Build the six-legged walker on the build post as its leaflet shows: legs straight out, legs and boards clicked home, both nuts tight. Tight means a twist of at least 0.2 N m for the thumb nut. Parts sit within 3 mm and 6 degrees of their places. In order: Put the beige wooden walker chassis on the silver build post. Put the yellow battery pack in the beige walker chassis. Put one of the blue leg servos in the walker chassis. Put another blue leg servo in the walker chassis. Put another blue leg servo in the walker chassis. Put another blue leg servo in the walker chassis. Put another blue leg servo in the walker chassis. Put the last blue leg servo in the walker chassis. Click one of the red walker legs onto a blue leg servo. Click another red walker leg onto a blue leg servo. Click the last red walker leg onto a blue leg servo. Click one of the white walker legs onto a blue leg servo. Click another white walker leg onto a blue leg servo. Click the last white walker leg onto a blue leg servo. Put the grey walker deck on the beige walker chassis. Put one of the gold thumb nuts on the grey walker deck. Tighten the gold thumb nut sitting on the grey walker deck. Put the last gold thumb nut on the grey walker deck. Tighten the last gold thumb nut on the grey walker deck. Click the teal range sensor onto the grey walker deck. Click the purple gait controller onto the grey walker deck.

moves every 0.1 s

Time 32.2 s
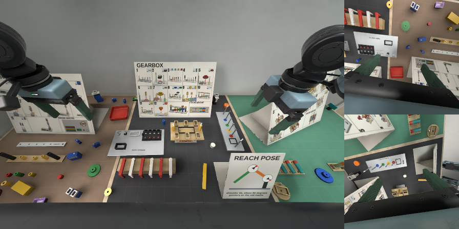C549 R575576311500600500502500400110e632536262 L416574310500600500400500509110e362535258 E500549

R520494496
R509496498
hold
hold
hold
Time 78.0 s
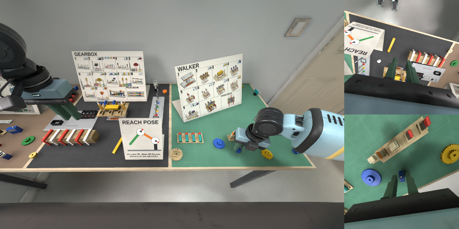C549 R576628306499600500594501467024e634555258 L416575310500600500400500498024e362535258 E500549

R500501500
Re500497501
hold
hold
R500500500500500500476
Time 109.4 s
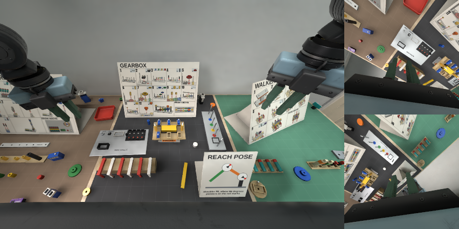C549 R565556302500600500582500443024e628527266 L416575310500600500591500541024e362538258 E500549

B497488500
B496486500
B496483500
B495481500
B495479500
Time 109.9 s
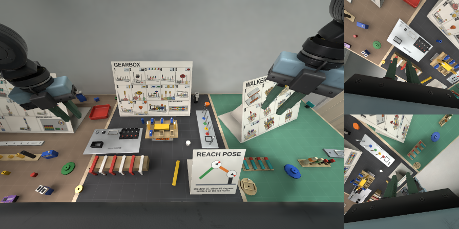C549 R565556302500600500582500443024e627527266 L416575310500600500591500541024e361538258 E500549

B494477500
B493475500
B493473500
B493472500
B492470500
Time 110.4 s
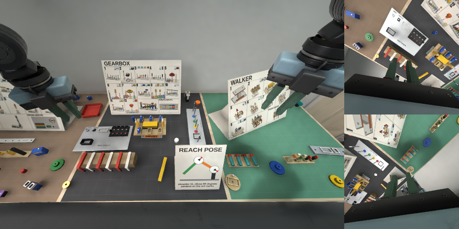C549 R565556302500600500582500443024e626527266 L416575310500600500591500541024e361538258 E500549

B492468500
B492467500
B491466500
B491464500
B490463500
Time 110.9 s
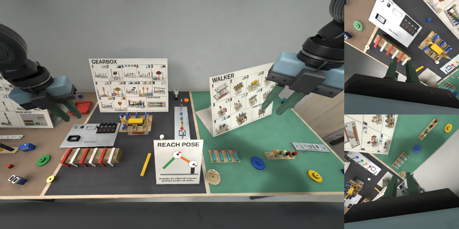C549 R565556302500600500582500443024e628527266 L416575310500600500591500541024e362538258 E500549

B490462500
B490462500
B490462501
B490461501
B490460500
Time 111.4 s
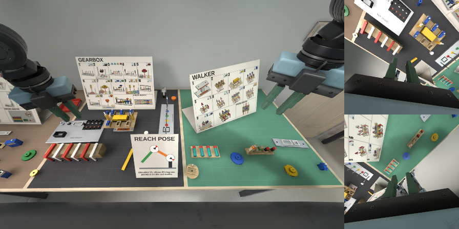C549 R565556302500600500582500443024e626527266 L416575310500600500591500541024e360538259 E500549

B490460500
B490461500
B490461500
B490461500
B490462500
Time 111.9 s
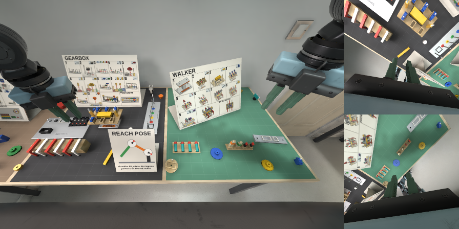C549 R565556302500600500582500443024e628527266 L416575310500600500591500541024e362538258 E500549

B490463500
B491463500
B491464500
B491465500
B491467500
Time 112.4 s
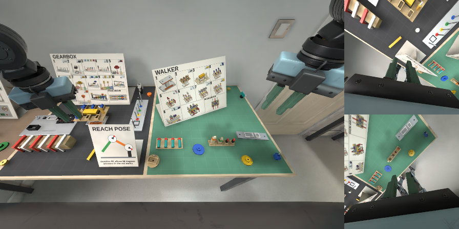C549 R565556303500600500582500443024e626527266 L416575310500600500591500541024e360538259 E500549

B492468500
B492469500
B492471500
B493473500
B494475500
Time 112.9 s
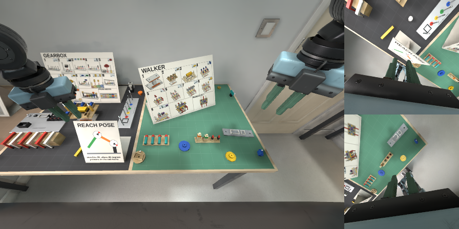C549 R565556303500600500582500443024e626527266 L415575310500600500591500541024e361538259 E500549

B494476500
B494478500
B495481500
B496483500
B496485500
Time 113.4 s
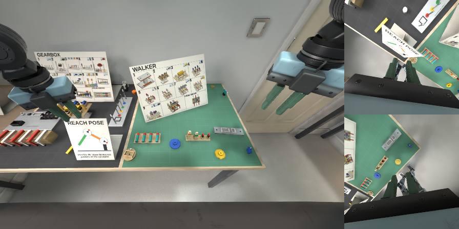C549 R565556303500600500582500443024e627527266 L416575310500600500591500541024e361538258 E500549

B497487500
B497490500
B498492500
B499495500
B499497500
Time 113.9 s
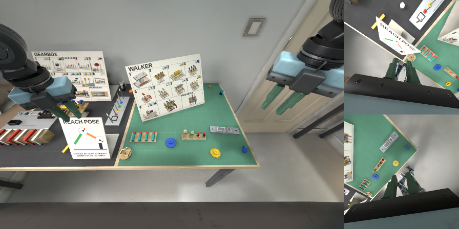C549 R565556303500600500582500443024e628527266 L416575310500600500591500541024e362538258 E500549

hold
hold
hold
hold
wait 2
R503508500500498500500
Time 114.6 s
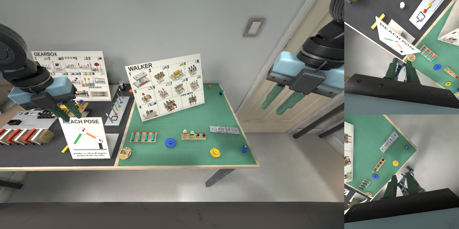C549 R565556303500600500582500443024e628527266 L416575310500600500591500541024e362538258 E500549

R506517501500496500500
R511530502500494500500
R515540502500492500500
R517547502500490500500
R518549502500489500500
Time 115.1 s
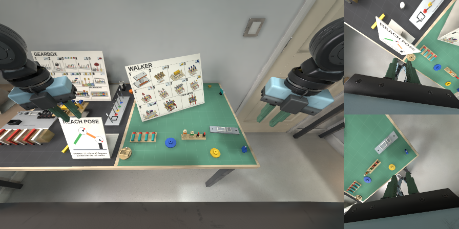C549 R571574304500600500589500454024e633536260 L416575310500600500591500541024e362538258 E500549

R518550502500489500500e510515483
R518549502501490500500
R517549502501490500500
R516549502500491500500
R512545501500493499500
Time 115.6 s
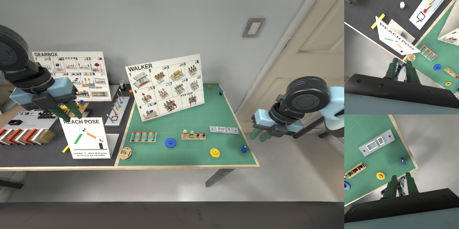C549 R581602305500600500596500472024e637545253 L416576310500600500591500541024e362538258 E500549

R508538501501495499500
R504526500
R501515500
R500507500
hold
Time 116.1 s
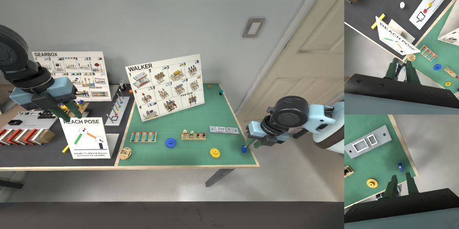C549 R583615305500600500597500476024e637549252 L416576310500600500591500541024e362538258 E500549

hold
R500504501e500507501 Le500505502
R500510502500499501500e500508501
R500517503499499501500
R500521505
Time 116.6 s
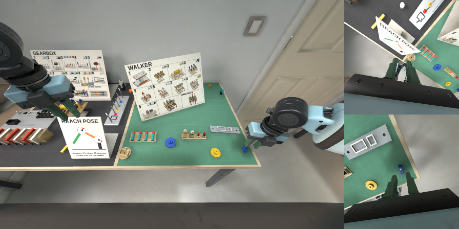C549 R583617306499600500597501477024e637550252 L416573310500600501591500541024e362537258 E500549

R500524503500499500500
R500520501
R500514500
R500509500
hold
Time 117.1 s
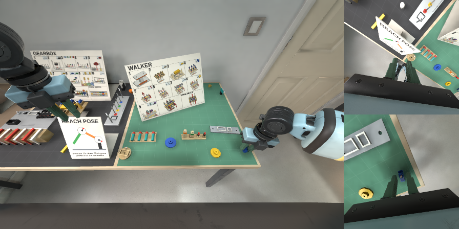C549 R583627306499600500597501477024e636553254 L416574310500600500591500541024e362537258 E500549

hold
hold
R500500500500500500476
hold
hold
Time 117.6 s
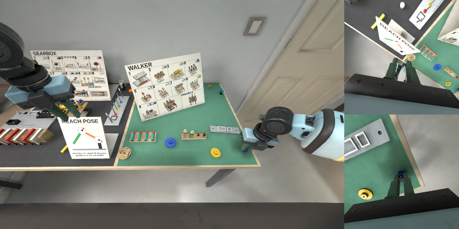C549 R583627306499600500597501477011e636553254 L416574310500600500591500541024e362537258 E500549

hold
R500498500
R500494500
R500487500
R500479500
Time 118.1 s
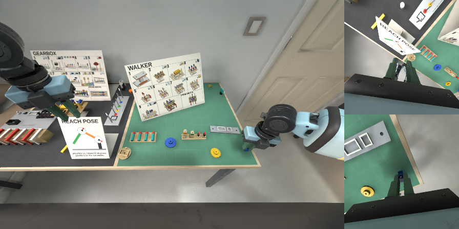C549 R583623306499600500597501478011e636552253 L416574310500600500591500541024e362537258 E500549

R500474500
R500471500
R500470500
R500469501
R500469500
